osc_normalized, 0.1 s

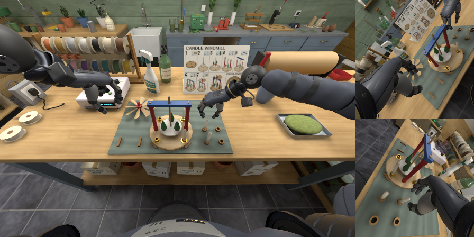R 490 -164 125, 0 0 -100, 31 95 0, 31, tips 15 24 124, 24 70 125, 6 70 125, -10 40 66, -21 39 60. L 429 201 260, 0 0 -100, -87 49 0, 39, tips 15 -20 125, 24 -74 125, 6 -74 126, -10 -40 66, -22 -39 60. Base. Head -3 49. Camera 128 -4 522, 66 -3 -75, -5 -100 0

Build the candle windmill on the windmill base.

[-0.002, -0.002, -0.071, 0.000, 0.000, 0.000, 0.46, 0.001, 0.030, 0.000, 0.001, -0.029, 0.001, 0.006, -0.032, 0.000, 0.000, 0.000, 0.000, 0.000, 0.000, 0.000, 0.000, 0.000, 0.000, 0.000, 0.000, 0.000, 0.19, 0.000, 0.000, 0.000, 0.000, 0.000, 0.000, 0.000, 0.000, 0.000, 0.000, 0.000, 0.000, 0.000, 0.000, 0.000, 0.000, 0.000, 0.000, 0.000, 0.000]
